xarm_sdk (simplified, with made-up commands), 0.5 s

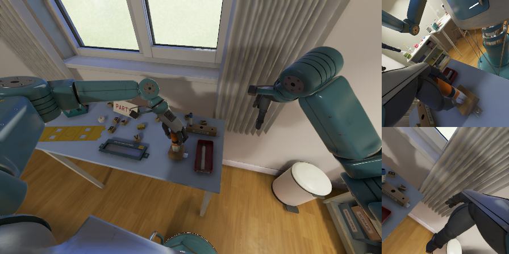R 565 -107 246, 0 0 -100, 100 0 0, 96, tips 15 -12 123, 21 106 124, 4 106 125. L 468 183 118, 0 1 -100, 22 98 1, 37, tips 15 -21 124, 24 -72 125, 7 -73 125. Base. Camera 167 23 547, 66 20 -73, 29 -96 0
right.set_servo_cartesian([565.4, -107.4, 246.3, -179.9, 0.0, 90.0])
right.set_gripper_position(850)
right.move_thumb(15.0, -12.0, 123.1)
right.move_index(21.2, 105.6, 124.3)
right.move_middle(4.0, 106.3, 125.3)
left.set_servo_cartesian([467.9, 183.4, 117.8, 179.5, -0.1, 167.6])
left.set_gripper_position(324)
left.move_thumb(14.9, -20.9, 124.4)
left.move_index(24.3, -72.3, 125.3)
left.move_middle(6.6, -72.7, 125.4)
base.move(0.0, 0.0, 0.0)

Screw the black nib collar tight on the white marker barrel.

right.set_servo_cartesian([565.2, -107.4, 247.2, -179.9, 0.0, 90.0])
left.set_servo_cartesian([466.6, 183.3, 118.1, 179.6, -0.3, 214.1])
left.set_gripper_position(331)
left.move_thumb(14.6, -20.7, 124.4)
left.move_index(24.3, -72.4, 125.3)
base.move(-0.1, 0.0, 0.0)
